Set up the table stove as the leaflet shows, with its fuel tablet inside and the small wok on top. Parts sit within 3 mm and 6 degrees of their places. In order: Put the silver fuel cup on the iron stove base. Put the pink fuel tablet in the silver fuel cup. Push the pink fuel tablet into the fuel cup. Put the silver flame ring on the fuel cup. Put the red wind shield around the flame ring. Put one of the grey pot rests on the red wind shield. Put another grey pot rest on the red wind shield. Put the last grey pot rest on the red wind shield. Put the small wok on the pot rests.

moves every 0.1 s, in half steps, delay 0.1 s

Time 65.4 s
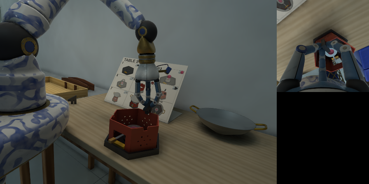C514 R514547396513599501491502400008t500489645i515509647m493502645e440439412

R500516500
R500510500
hold
hold
hold
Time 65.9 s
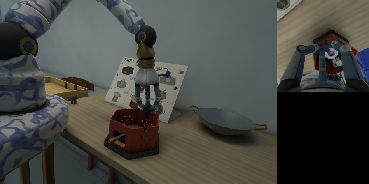C514 R514550396513599501491502400008t500489645i515509647m493502645e442440413

Rt500501499i493496496m504501498
Rt500499500i499500500m500499500
Ri501500500m499501500
Rt500498500i501500500m498501500
Rt500498500i502500499m498502500
Rt500497500i502501499m498502500
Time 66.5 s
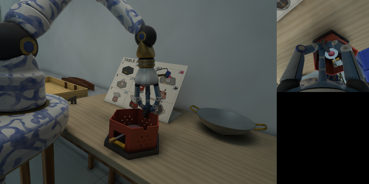C514 R514550396513599501491503400012t500488645i517510647m491502645e442440413

Rt500492501i506503500m491507501
Rt500492501i505503500m491508501
Rt500493501i503501500
Ri499499500m495504501
hold
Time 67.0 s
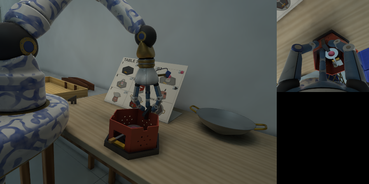C514 R514550396513599501491503400029t500479646i522513647m483509646e442440413

Ri498499500
hold
hold
R498464502t500494500i505503500m495503500
R491432508
R469438533502496500500
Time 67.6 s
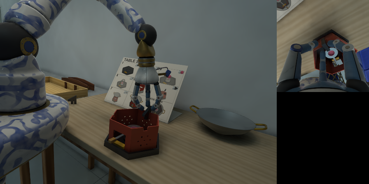C514 R514547396513599501491503400032t500476647i521512647m480511646e440439412

R449460563504490501500i502501500
R433480576504488501500e428484493
R425494575504488501500e428490493
R421500573504488501500
R420502569505488503500
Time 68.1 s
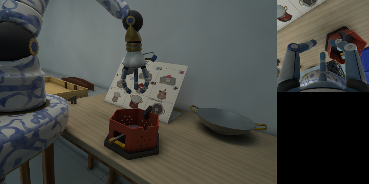C514 R499537412513599506499506400041t500471647i525514647m475514646e421433409

R418504568505488503500
R418506568505488505500
R415506566505488505500
R415510564503488504500
R413512563501486504500
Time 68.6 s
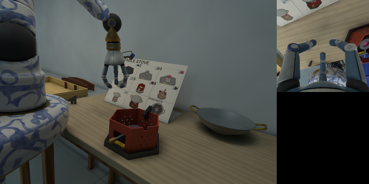C514 R476538431510599510510509401041t500471647i525514647m475514646e405432404

R412514561501486506500
R412516557499488506500
R410520555497488507500
R407522551495488507500
R406522547493488507500e453526510
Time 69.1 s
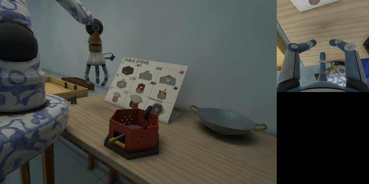C514 R451543447505599510522508403041t500471647i525514647m475514646e392435404

R405522541493488505500e451530510
R407524537492488503500
R415530528492490503500
R432536519492492503500
R459542511
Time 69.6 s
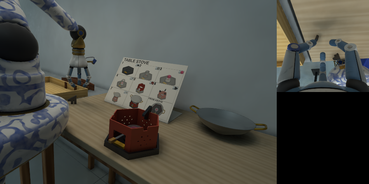C514 R425550457501600502532501405041t500471647i525514647m475514646e378443406

R483542505
R496526501
hold
R500500498
hold
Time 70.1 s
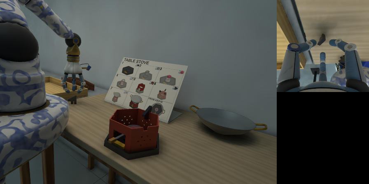C514 R419558459500600500534500406041t500471647i525514647m475514646e376447410

R500502500
R502516500500498500500
R504530497
R504534497
R502530498
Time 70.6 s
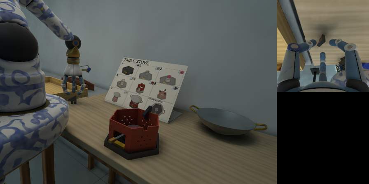C514 R420561459500600500534500406041t500471647i525514647m475514646e377449411

R500524500
R500518500
R500510500
hold
hold
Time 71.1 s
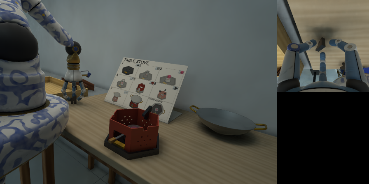C514 R420568458500600500534500406041t500471647i525514647m475514646e377452415

hold
Rt500505500i495498500m504498500
hold
Rt500505500i495497500
Rt500505500i495497500m504498500
Rt500505500i496497500m504498500
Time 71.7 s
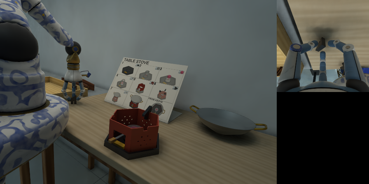C514 R420568458500600500535500406032t500477647i520512647m479512646e377452415

Rt500505500i495497500
Rt500505500i495497500m504498500
Rt500505500i495497500m504498500
Rt500505500i495497500
Rt500499500i499499500m504498501
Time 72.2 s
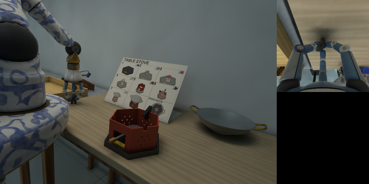C514 R420568458500600500534500406019t500483647i514509647m484509646e377452415

Rm504498500
Rt500505498i495496497m503498498
Rt500510496i491494495m505496496
R502500500t500513495i488492493m507495495
Rt500511495i491493494
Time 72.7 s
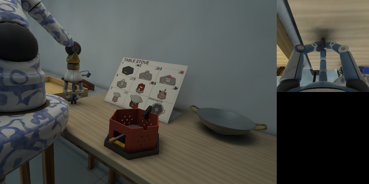C514 R420568458500600500535500406013t500484647i510508646m488508645e377452415

Ri494492496m505494496
Ri496492497m503494497
Ri497491498
hold
R500482500i498491497m502494498
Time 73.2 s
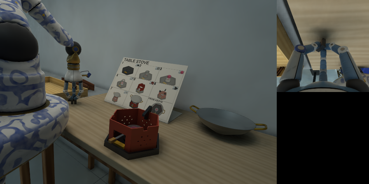C514 R420568458500600500534500406010t500484647i508508645m490508644e377452415

R498452500e494480475
R499428494502500500500i493493495m505495497e495464456
R500414488508500501500e502448437
R499416482512500500500e508444426
R499426478512500500500
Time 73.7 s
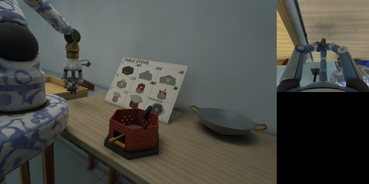C514 R420551457500600505535505406009t500484647i507508645m491508644e377443405

R499438478512500500500
R501450482512500498500
R500466488508500499500i496492496
R499486494
hold
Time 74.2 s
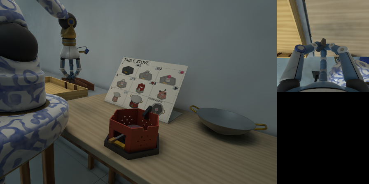C514 R420537452500599515535514407009t500484647i506508645m491507644e380432387

hold
hold
B499499500
B494496500
B487492500
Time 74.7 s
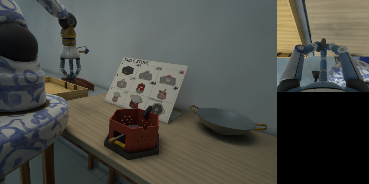C514 R420538452500599515535514407009t500484647i506507645m491507644e380432387

B480488500
Ri497491496m503494497 B474485500
B469482500
B463478500
B458475500
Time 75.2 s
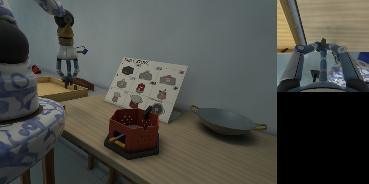C514 R423538436500599514535513407009t500484647i507507645m491507644e383432373

B455473500
B452472500
B450471500
B449470500
B449470500
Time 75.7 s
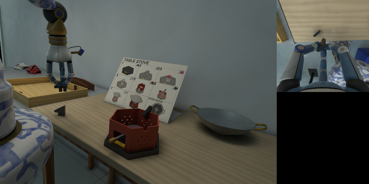C514 R428538406500599515535514407009t500484647i507507644m491507644e388432344

B450471500
B452472500
B455473499
B458475499
Ri498491497m502494498 B463478500
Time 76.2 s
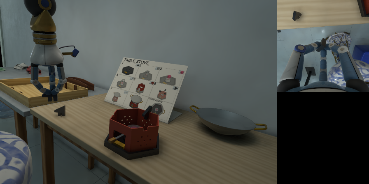C514 R433538376500599515534514407009t500484647i507507644m491507644e393432313

B468482500
B474485500
Ri494494496m504495498 B480488500
B487492500
B493496500
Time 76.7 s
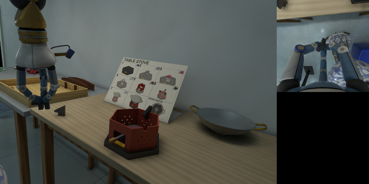C514 R436538359500599515534514407009t500484647i507507645m491507644e397432294

hold
hold
R506498499500488498500
R512496500499474496500i496492496m504495496
R516494499497468494500
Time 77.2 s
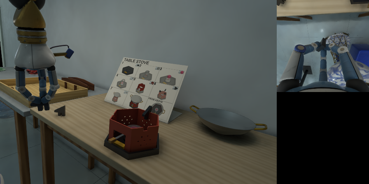C514 R437537358500599515541513410009t500484647i506508644m491507644e398432292

R516494499497466492500
R516494497497464492500
R516494497497462494500
R516496499497462494500
R516496499497464494500
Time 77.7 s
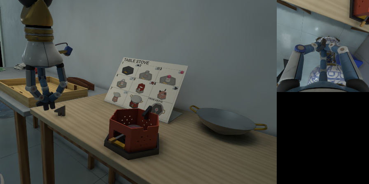C514 R442536358502599512570508429008t500484647i506507644m492507643e404429293

R516494499497464494500
R518494497497464494500
R518496497497464494500
R516496497497464494500
R516496497497464496500
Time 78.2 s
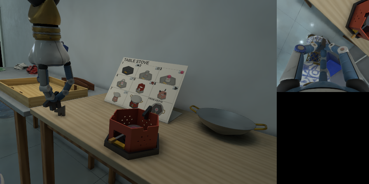C514 R446535357503599511590502457008t500484647i506507644m492507643e410427293

R516496497497462496500
R518496497497462494500
R516496497497464494500
R516496497495464497500
R516496497495464497500
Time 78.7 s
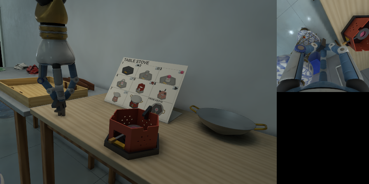C514 R451534356504600509600497492008t500484647i506507644m492507643e416425292

R516498497497464496500
R518498497497462496500
R518498499495462497500
R517498503495464497500i497491497m503495498
R517498507495464497500
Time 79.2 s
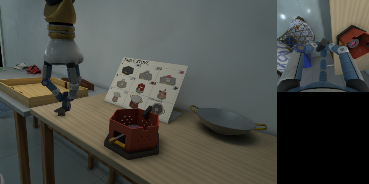C514 R456534356504600507596494528008t500484647i506507644m492507643e421424293

R522498511495464497500
R523500515495464497500
R523500519494464499500e499512533
R524500523494462499500
R526500526496462499500
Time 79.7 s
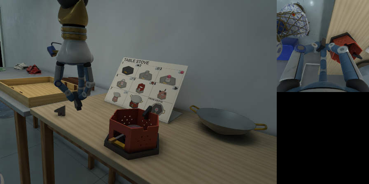C514 R462534360504600503580495560008t500484647i506507645m492507644e422426299

R531500527496464499500
R531500531494464499500
R532500537494464499500
R535500539494464501500
R537502539494464501500
